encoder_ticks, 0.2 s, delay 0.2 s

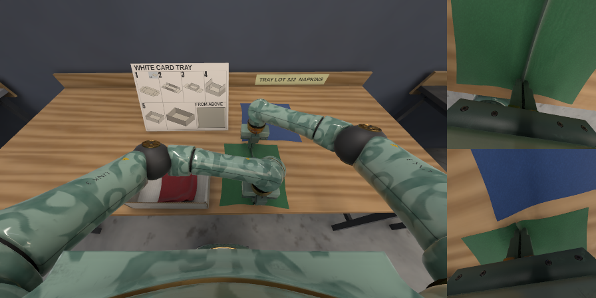R joints 72 17 -86 62 97 -91 77, 555 -128 13, 1 0 -100, -6 -100 0, 2. L joints 66 -8 -99 86 92 -102 126, 309 -115 13, -1 0 -100, -5 -100 0, 2. Torso joints 344. Base. Head 0 54. Camera 136 0 570, 58 0 -81, 0 -100 0
2871,2247,1067,2754,3157,1016,2920,2,2800,1959,925,3023,3094,891,3484,2,344,0,0,2048,2049,2666

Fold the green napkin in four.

2911,2283,1077,2826,3207,958,2964,3,2859,1953,944,3068,3171,847,3542,3,344,0,0,2048,2049,2666
